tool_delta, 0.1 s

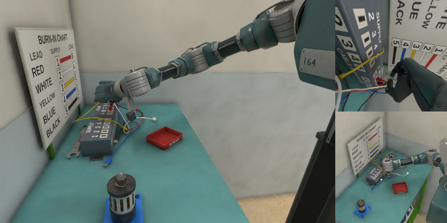R -225 265 715, -18 53 83, -98 -4 -19, 1, tips 19 35 106, 19 56 108, 6 46 62, -10 43 56, -22 42 51. Base. Camera 1194, 2 39 92, 100 -4 0

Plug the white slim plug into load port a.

R516500511501497501499t502517490i504484490r500500500l500500500 B500500500
